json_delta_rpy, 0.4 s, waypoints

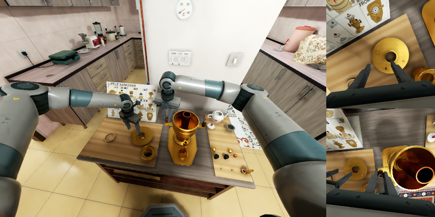R 591 -44 1004, 0 0 -100, -42 -91 0, 22. L 612 185 872, 0 0 -100, -51 -86 0, 74. Camera 140 -3 1514, 73 -3 -68, -4 -100 0

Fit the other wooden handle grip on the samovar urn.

{"right": {"position": {"x": 0.1, "y": -0.8, "z": -12.4}, "grip": 0.00}, "left": {"position": {"x": 0.2, "y": 0.0, "z": -0.1}, "rotation": {"roll": 0.1, "pitch": 0.0, "yaw": 0.0}}}
